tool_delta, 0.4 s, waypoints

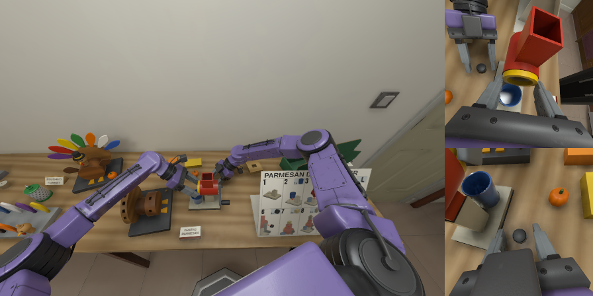R -52 675 423, -65 71 -28, -40 0 92, 52. L -113 575 330, 71 70 -10, 2 -17 -98, 59. Base. Camera 1547, 0 71 71, 100 0 0

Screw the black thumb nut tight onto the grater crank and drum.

R500500500500500500484 L501501502500500500490 B500500500
